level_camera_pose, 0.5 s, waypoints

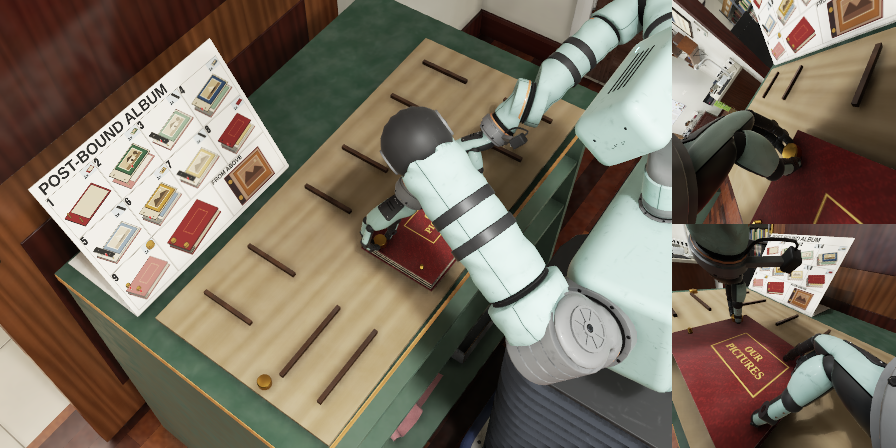R 147 1178 884, -18 82 -55, -96 -1 29, 53, tips 13 -8 104, 13 79 106, 6 36 62. L 6 1176 772, -2 100 -1, 89 3 46, 16, tips 15 -26 104, 20 -56 105, 4 -54 105. Base. Camera 1226, -5 82 57, 100 6 0
R537794471482582445404499529053t500500500i500500500m500500500 L502794443498600499589503546016t500500500i500500500m500500500 B500500500

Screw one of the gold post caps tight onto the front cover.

R537795471483582446405500530051t500499500i497495501 L501794443498600498588503547022t500503501i500497500m500497501
